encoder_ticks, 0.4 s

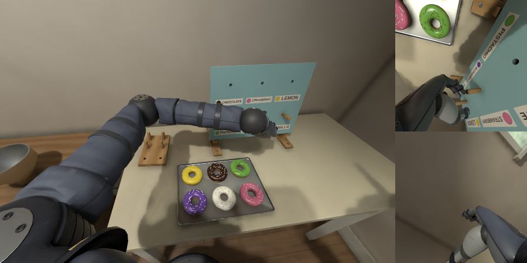R joints 50 67 -5 137 19 -102 138, 473 -429 471, 100 2 -1, 2 -100 -3, 96, tips 15 -12 123, 21 106 124, 4 106 125, -13 107 122, -28 104 102. L joints 87 21 -89 100 37 -64 -87, 651 -26 191, 99 -15 -1, 5 32 95, 30, tips 15 -25 124, 25 -70 126, 7 -69 125, -10 -40 66, -22 -39 59. Torso joints 594. Head 24 42. Camera 127 33 532, 68 30 -67, 41 -91 0
2619,2814,1996,3604,2267,882,3616,96,15,-12,123,21,106,124,4,106,125,-13,107,122,-28,104,102,3032,2284,1036,3187,2467,1322,1054,30,15,-25,124,25,-70,126,7,-69,125,-10,-40,66,-22,-39,59,594,2321,2527

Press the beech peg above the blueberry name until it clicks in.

2610,2817,2006,3606,2270,884,3616,96,15,-12,123,21,106,124,4,106,125,-13,107,122,-28,104,102,3034,2279,1035,3187,2463,1314,1057,30,15,-25,124,26,-70,126,7,-69,125,-10,-40,65,-21,-39,59,594,2319,2527
